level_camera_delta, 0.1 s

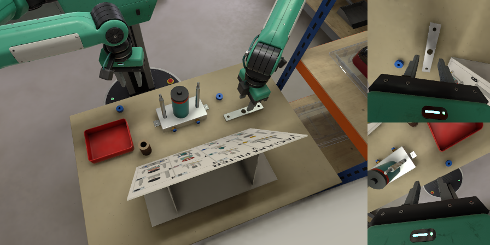R -177 561 428, 0 100 -1, -100 0 -1, 40. L 198 673 421, 0 100 0, 35 0 -94, 44. Base. Camera 745, -3 89 45, 100 3 0

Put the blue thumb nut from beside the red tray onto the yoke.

R467538503501468501500 L500503499500500500500 B500500500
